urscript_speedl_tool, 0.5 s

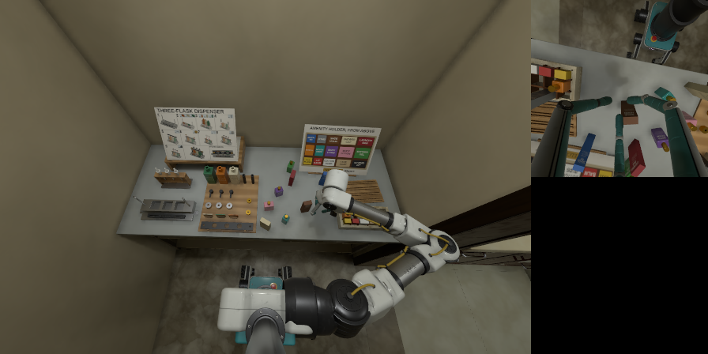R 253 935 354, 0 100 2, -93 0 35, 33, tips 0 -23 200, 20 11 199, -20 11 200. Base. Camera 1100, 0 87 50, 100 1 0

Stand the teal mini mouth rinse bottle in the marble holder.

speedl(in_tool([0.044, 0.169, 0.028, -0.01, 0.03, -1.73]), a=5)
rq_move(206)
set_thumb([0.000, 0.000, 0.000])
set_index([0.000, 0.000, 0.000])
set_middle([0.000, 0.000, 0.000])
set_base([0.000, 0.000, 0.000])
